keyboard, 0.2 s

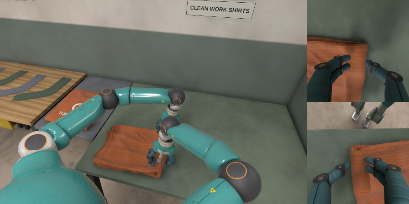R 28 728 526, -14 99 4, -96 -15 25, 35, tips 0 -27 145, 12 25 147, -12 25 146. L 67 728 708, -15 99 5, 97 16 -19, 35, tips 0 27 145, 12 -26 147, -12 -26 147. Base. Camera 787, 0 60 80, 100 0 0

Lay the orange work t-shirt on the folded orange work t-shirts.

R> f12 s1 L> d2 f12 x1
